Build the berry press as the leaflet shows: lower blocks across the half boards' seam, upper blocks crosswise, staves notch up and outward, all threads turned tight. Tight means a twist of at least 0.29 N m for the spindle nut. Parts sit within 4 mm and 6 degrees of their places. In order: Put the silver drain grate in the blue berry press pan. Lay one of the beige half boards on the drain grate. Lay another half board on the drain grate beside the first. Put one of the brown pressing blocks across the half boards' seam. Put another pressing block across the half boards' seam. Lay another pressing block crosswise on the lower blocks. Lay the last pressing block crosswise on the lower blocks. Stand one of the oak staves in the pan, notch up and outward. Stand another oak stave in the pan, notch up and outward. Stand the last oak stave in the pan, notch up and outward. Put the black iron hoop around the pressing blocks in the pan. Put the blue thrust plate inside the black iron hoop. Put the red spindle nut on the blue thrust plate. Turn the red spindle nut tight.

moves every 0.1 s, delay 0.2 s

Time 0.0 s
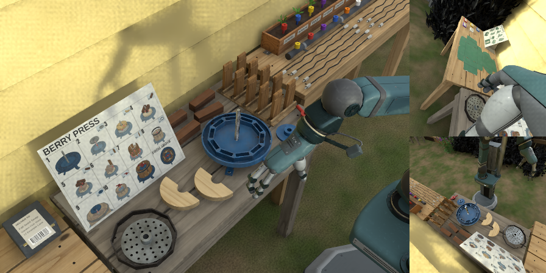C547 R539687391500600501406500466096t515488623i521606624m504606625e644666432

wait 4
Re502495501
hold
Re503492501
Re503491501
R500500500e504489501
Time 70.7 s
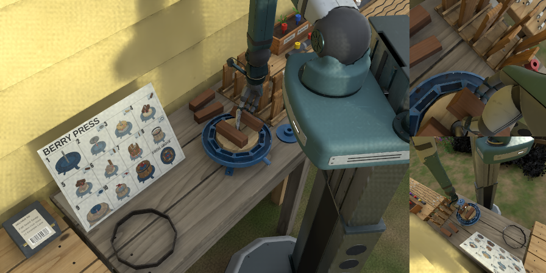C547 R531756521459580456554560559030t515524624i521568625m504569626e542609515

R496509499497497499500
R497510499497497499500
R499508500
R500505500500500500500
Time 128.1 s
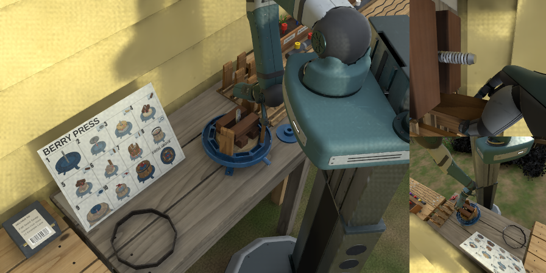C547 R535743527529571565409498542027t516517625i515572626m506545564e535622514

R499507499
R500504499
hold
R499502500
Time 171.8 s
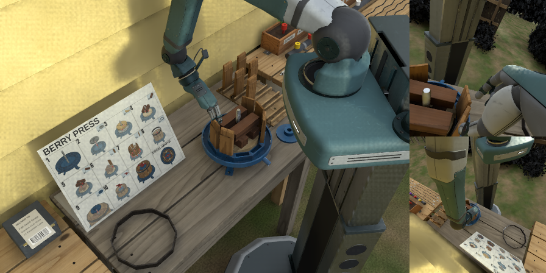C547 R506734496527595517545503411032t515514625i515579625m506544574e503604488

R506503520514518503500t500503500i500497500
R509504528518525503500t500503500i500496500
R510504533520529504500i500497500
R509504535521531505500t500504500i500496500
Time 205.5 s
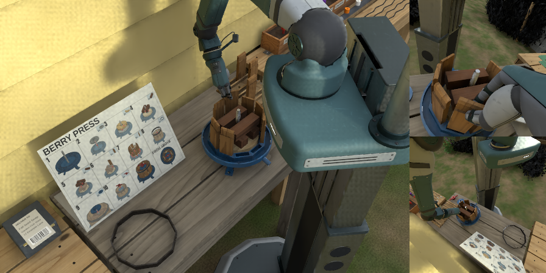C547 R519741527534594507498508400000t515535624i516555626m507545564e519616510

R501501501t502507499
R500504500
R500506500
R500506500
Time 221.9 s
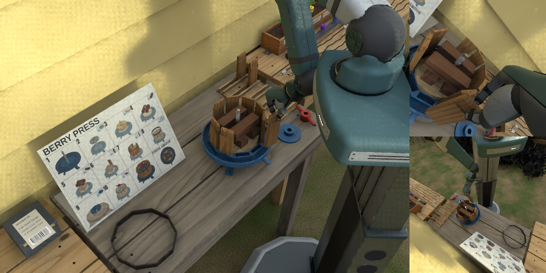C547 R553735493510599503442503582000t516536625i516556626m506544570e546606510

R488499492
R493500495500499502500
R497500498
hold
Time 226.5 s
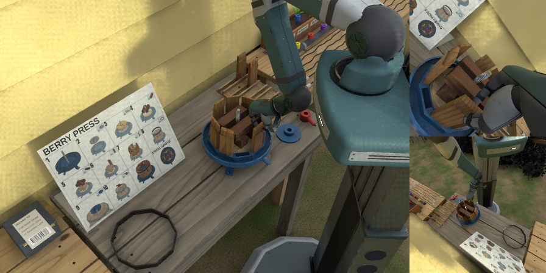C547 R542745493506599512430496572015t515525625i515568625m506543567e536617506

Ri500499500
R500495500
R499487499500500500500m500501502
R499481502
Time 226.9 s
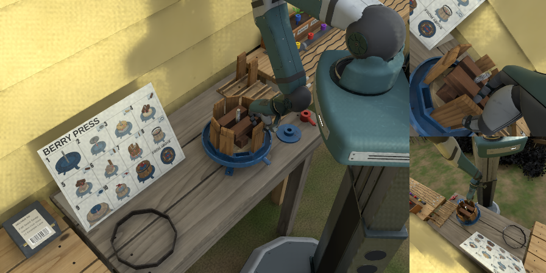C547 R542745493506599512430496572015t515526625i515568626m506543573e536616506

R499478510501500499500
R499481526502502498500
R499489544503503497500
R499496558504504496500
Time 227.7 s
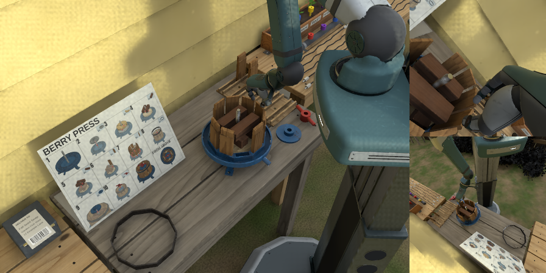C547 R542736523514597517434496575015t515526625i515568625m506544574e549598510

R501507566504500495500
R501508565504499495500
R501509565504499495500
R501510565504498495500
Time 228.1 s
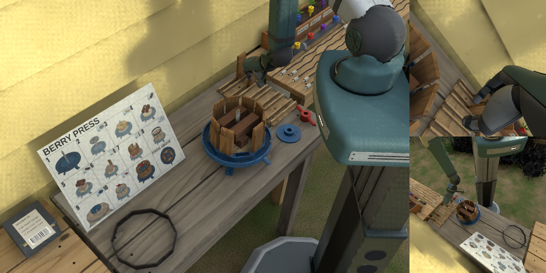C547 R542739551521595523433497574015t515526625i515568625m506544574e556601514

R501511564504497495500
R502513559503497495500
R502514551502498496500
R502513539502498497500
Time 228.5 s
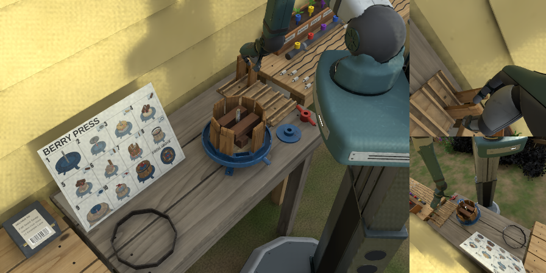C547 R543743575526593527431498572015t515526625i515568625m506544574e560611517

R501511526502498498500
R501507514
R500503506501499499500
hold
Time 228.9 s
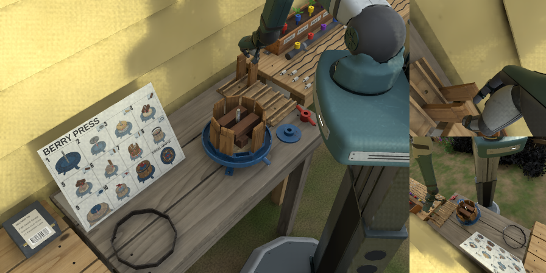C547 R544748590530591529429500571015t515526625i515568625m506544574e562620518

R500500499500500500500
hold
R500504500t500505500i500495500
R500511500
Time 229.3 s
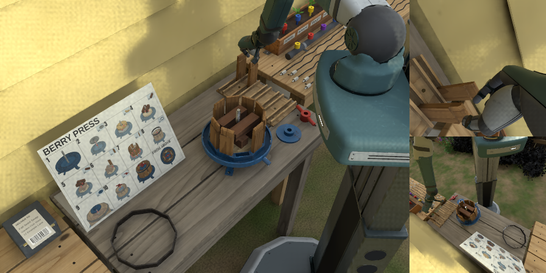C547 R544748591530591530429500570015t515526625i515568625m506544574e562621518

R500517500500501501500t500505500i500495500
R500518500t500505500i500495500
R500514500t499505500i500495500
Rt500505500i501494500
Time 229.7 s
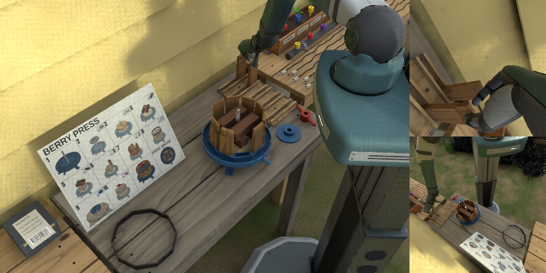C547 R544754591530591529430500571006t515532625i516562626m506544574e562627518

Rt500505500i501494500
Rt500505500i501494500
Rt500503499i500497499
Rt501505498i501495498m500500497
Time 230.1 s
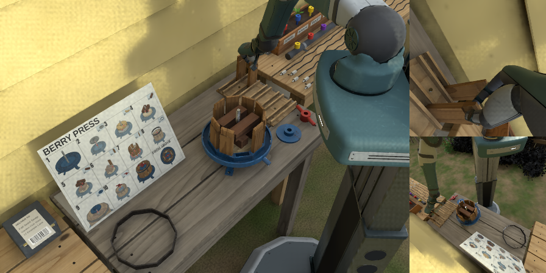C547 R544756591530591530430500571000t515536625i516557626m506544574e562628518

hold
R500496500t500507498i501493498m500500497
R500487500m500500497
R499477499499501500500t500506499i501494499
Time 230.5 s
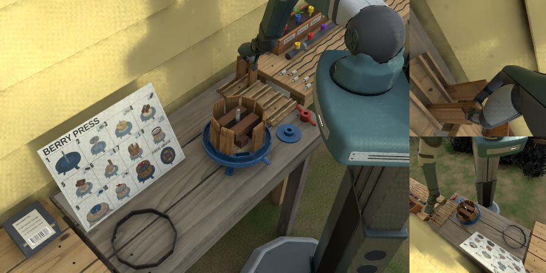C547 R544755591530591530430500571000t515536625i516556626m507544571e562628518

R498469497497502502500
R495463492492507505500
R489460485485513508500i500494498
R485462479479519510500
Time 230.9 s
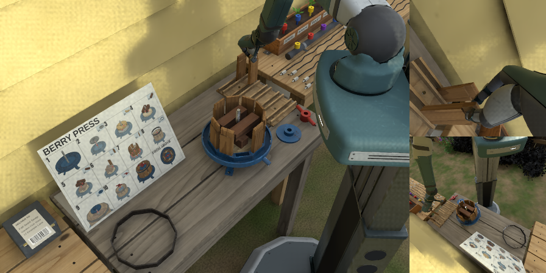C547 R542742588527594521435502576000t515536625i517556627m507544569e562615518

R482467476475523510500
R481472474474526509500m500500501
R480476473475527507500
R480479472475528504500i501495498
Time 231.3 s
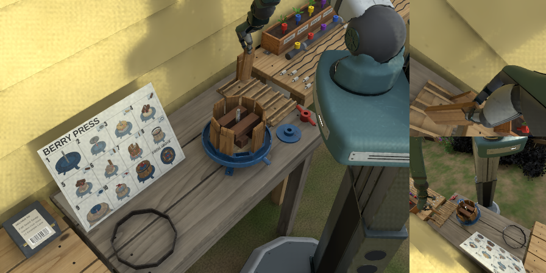C547 R536730578515598486457519588000t515536625i516556626m507544569e559600515

R480481472476529501500
R480484471477530499500
R479486470478531496500
R479489469479531493500
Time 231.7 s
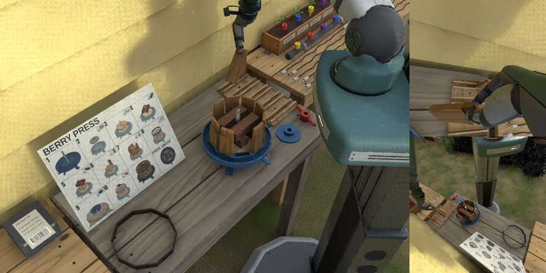C547 R526721563496586448498552586000t515536625i516556626m507544570e555595512

R480492467480530490500
R480497465482530487500
R480502463484530484500
R481508461486529481500
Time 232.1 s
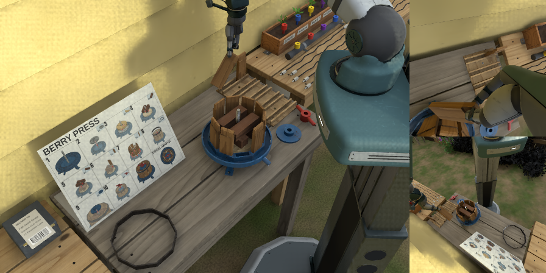C547 R518718551483572433535568565000t515536625i516556626m507544570e549597509

R482513460488527479500
R482517460490526476500
R482519460493525473500
R483521461495523471500
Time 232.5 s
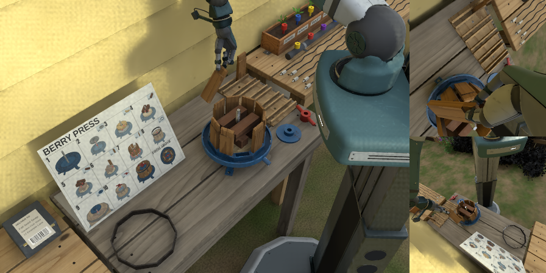C547 R508723532476567430578556526000t515536625i516556626m507544570e539607506

R485521464497520470500
R488520470499517471500
R492518477500513474500
R496514483501510480500
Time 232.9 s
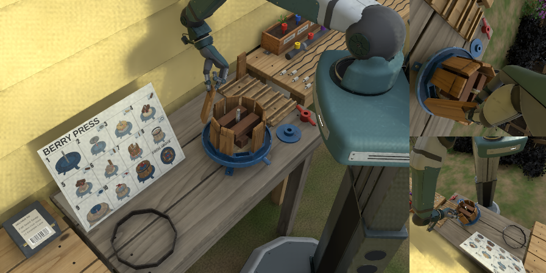C547 R502732518486573433598519501000t515536625i516556626m507544570e529625500

R499510489501507486500
R501505494501504492500
hold
hold
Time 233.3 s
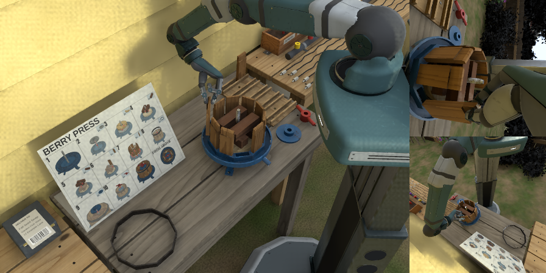C547 R502736513495576435600501492000t515536625i516556626m507544570e527640495

R500500501499500500500
hold
hold
hold
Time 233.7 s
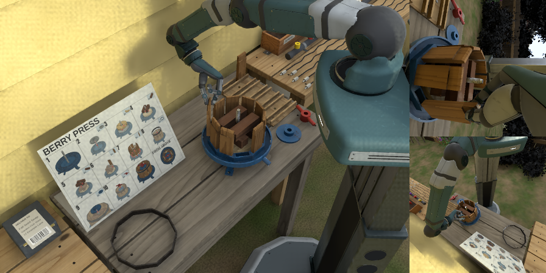C547 R502736513495576435600500492000t515536625i516556626m507544570e527641495

R503501500504503499500t502509497i501491498m500500499
R506502500508506499500t502511497i502490497m500500497
R508502501511508499500
R508503500511509498500m500500497
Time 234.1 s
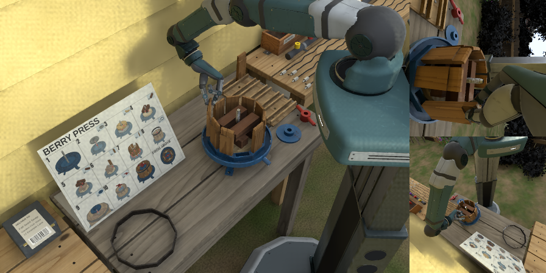C547 R504737514492580441599500487000t516537625i516556626m507544568e526636496

R506505500508506499500m500500497
R502506499
R500504499m500500497
R499502499500500499500
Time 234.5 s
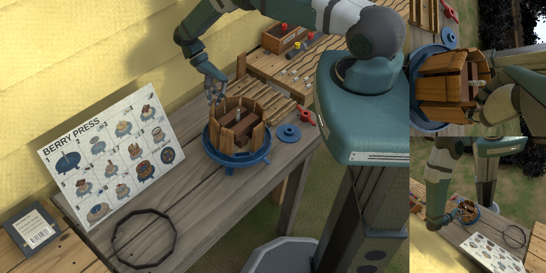C547 R506739514489586449598500480000t516537625i517556626m507544565e526629498

hold
R500500500500500500500
hold
hold
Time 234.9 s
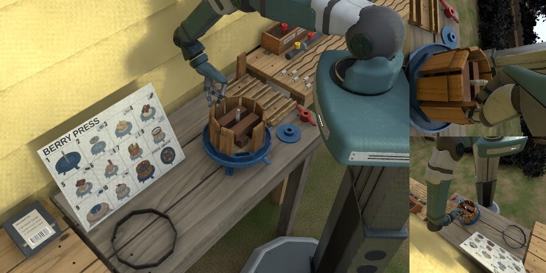C547 R505739514490586449598500480000t516537625i517556626m507544563e526630497

R500490500
R499478500
R495461499501498502500
R492449497503497504500
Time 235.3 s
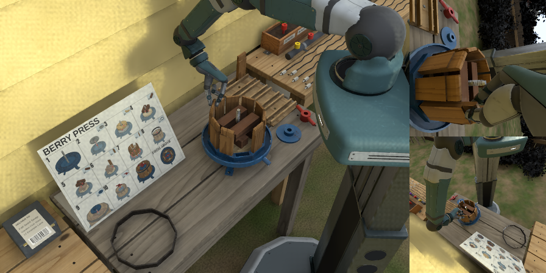C547 R505735514490586450598500480000t516537625i517556626m507544563e526626498

R498442494503498505500
R510444490502500503500
R525455482500502499500
R534469475497503496500t501509497i500491497m500501501
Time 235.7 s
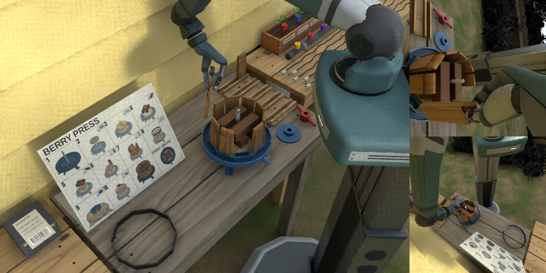C547 R506711511486587453598507482000t516537625i517556626m507544563e527599495

R531481476496502495500
R522490482496501496500
R511496490
hold
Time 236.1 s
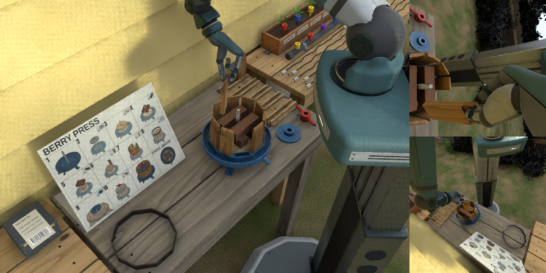C547 R517704503489586450598501479000t516537625i516556626m507545564e532586492

R500500499
hold
B500500499
B500500490
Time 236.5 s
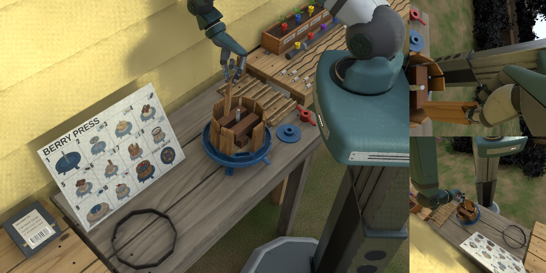C547 R518703502489586450598500479000t516537625i516556626m507545564e532585492

B500500473
R501500501 B500500454
B500500441
R502500502500501500500 B500500436
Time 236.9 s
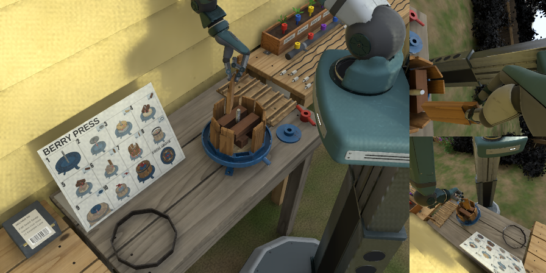C547 R524703509485586451596500471000t516537625i516556626m507545564e536586497

B500500440
B500500450
B500500466
R499500499 B500500484
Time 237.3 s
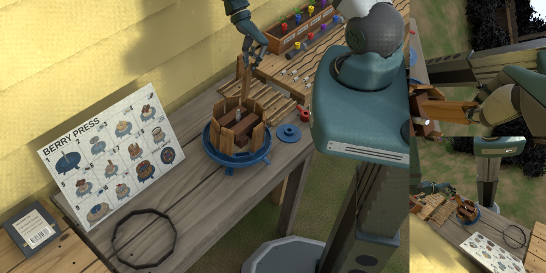C547 R537703520477586454590500456000t516537625i516556626m507545564e548586507

R498500499500499500500
hold
R499499499
hold
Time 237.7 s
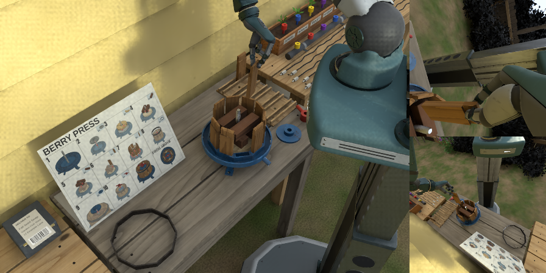C547 R539703521476586454589500454000t516537625i516556626m507545564e549586508

hold
hold
R492501499501497501500t500508498i501492498m500499501
R481502498501494501500t500507498
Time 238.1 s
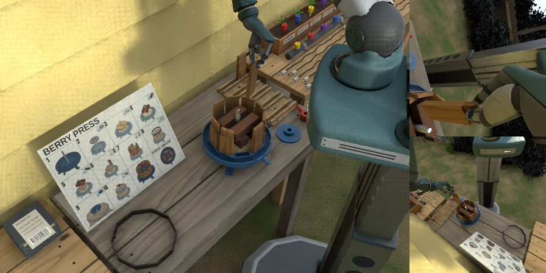C547 R538703521476586454589500454000t516537625i516556626m507545564e549586508

R464504496502490502500t500506498i501493498m500499502
R449506495503486503500m500500502
R440509494503484504500t501506498i501494498m500500503
R440513493502485504500
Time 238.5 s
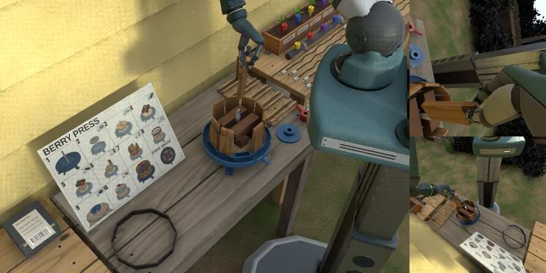C547 R525705520480586453594504467000t515536625i516556626m507544566e540588504

R450523494501488502500
R462533495500492500500t500505499m500500501
R475543495498496497500m500500501
R484548495497498494500
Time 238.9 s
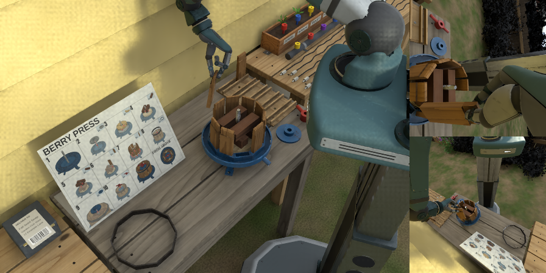C547 R502716516488587451599505485000t515536625i516556626m507544568e527603499

R492543496497500494500
R496533497498501495500i501495498m500500501
R499523499499501497500
R500516499499501498500i501495499
